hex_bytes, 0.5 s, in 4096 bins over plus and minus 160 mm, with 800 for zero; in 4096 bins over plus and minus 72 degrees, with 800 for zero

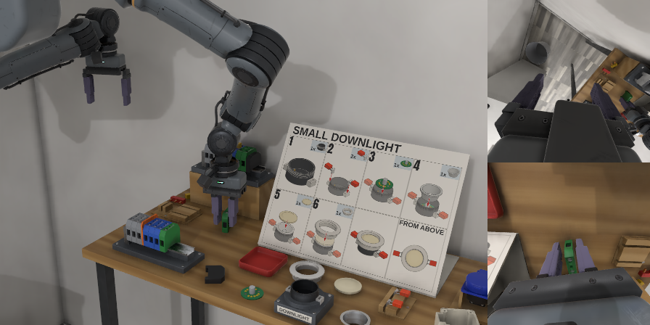R -46 671 1359, 0 100 -1, -94 0 33, 29. L -368 439 1623, 0 100 0, 98 0 -20, 94. Base. Camera 707, 0 36 93, 100 0 0

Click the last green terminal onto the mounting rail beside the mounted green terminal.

7E47F96877F27F772089D800800800800800800000800800800
